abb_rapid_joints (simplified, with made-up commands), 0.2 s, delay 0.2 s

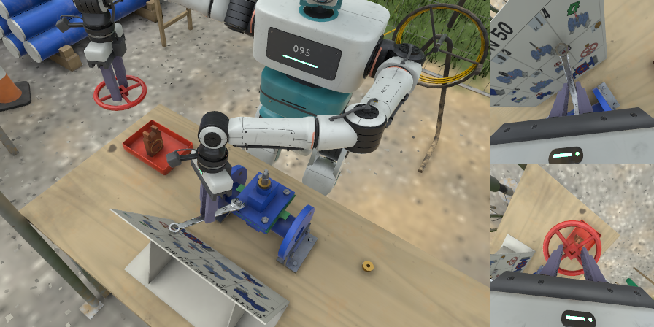R joints 126 70 -106 97 -76 106 95, 420 -409 313, 0 0 -100, -92 -39 0, 45. L joints 96 1 -95 64 -93 83 -149, 567 -30 186, 20 0 -98, -53 -84 -12, 19. Torso joints 352. Base. Camera 930 264 962, -55 -29 -78, -50 87 3
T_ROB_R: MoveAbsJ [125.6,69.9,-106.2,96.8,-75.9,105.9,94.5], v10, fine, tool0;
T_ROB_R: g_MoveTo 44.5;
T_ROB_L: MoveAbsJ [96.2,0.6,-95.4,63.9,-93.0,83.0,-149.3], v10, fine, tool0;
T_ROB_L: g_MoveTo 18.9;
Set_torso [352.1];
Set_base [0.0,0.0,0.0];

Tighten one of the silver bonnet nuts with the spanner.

T_ROB_R: MoveAbsJ [125.8,70.3,-106.1,96.9,-75.9,106.1,94.2], v10, fine, tool0;
T_ROB_R: g_MoveTo 34.5;
T_ROB_L: MoveAbsJ [95.6,0.8,-94.2,63.8,-90.9,82.2,-149.3], v40, fine, tool0;
T_ROB_L: g_MoveTo 0.0;
Set_base [-0.2,-0.1,0.0];
